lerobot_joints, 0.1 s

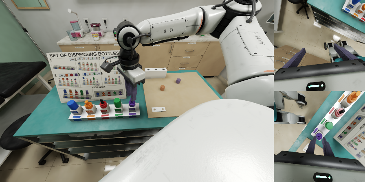R joints 119 48 -111 119 -73 83 157, 385 -196 146, 0 0 -100, 100 -2 0, 28. L joints 122 71 -91 121 115 -109 54, 330 310 250, 0 0 -100, 0 -100 0, 128. Torso joints 371. Base. Head -36 46. Camera 135 -47 481, 56 -41 -72, -59 -81 0
{"right_j1.pos": 119.3, "right_j2.pos": 48.4, "right_j3.pos": -110.6, "right_j4.pos": 118.9, "right_j5.pos": -72.5, "right_j6.pos": 82.7, "right_j7.pos": 157.2, "right_grip.pos": 22, "left_j1.pos": 122.5, "left_j2.pos": 70.7, "left_j3.pos": -90.9, "left_j4.pos": 120.7, "left_j5.pos": 115.4, "left_j6.pos": -109.5, "left_j7.pos": 54.4, "left_grip.pos": 100, "t1.pos": 371.2, "forward.pos": 0.0, "left.pos": 0.0, "turn_left.pos": 0.0, "pan.pos": -35.9, "tilt.pos": 46.0}

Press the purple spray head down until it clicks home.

{"right_j1.pos": 119.3, "right_j2.pos": 48.4, "right_j3.pos": -110.6, "right_j4.pos": 119.0, "right_j5.pos": -72.5, "right_j6.pos": 82.7, "right_j7.pos": 157.2, "right_grip.pos": 0, "left_j1.pos": 122.5, "left_j2.pos": 70.8, "left_j3.pos": -90.9, "left_j4.pos": 120.7, "left_j5.pos": 115.4, "left_j6.pos": -109.5, "left_j7.pos": 54.4, "left_grip.pos": 100, "t1.pos": 371.2, "forward.pos": -0.2, "left.pos": 0.0, "turn_left.pos": 0.0, "pan.pos": -35.9, "tilt.pos": 46.0}
